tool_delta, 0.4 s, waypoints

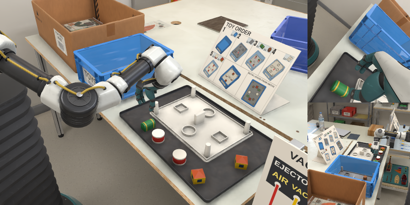R -34 634 879, -2 100 2, -60 -3 80, 44, tips 15 17 124, 24 77 125, 6 77 125, -10 40 66, -22 39 59. Base. Camera 746, 0 58 82, 100 1 0

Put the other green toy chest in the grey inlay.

R502486566504500501501t500499500i500500500m500500500l500500500 B500500500
